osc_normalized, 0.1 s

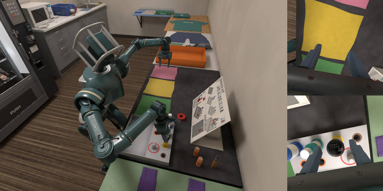R 490 -226 137, 26 1 -96, 1 -100 -1, 62. L 378 421 209, 0 -1 -100, 100 1 0, 60. Base. Camera 505 -765 863, -20 74 -64, 97 24 -2

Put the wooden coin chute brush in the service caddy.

[0.003, 0.000, 0.086, 0.000, 0.000, 0.000, -0.13, 0.000, 0.000, 0.000, 0.000, 0.000, 0.000, -0.09, 0.000, 0.000, 0.000]
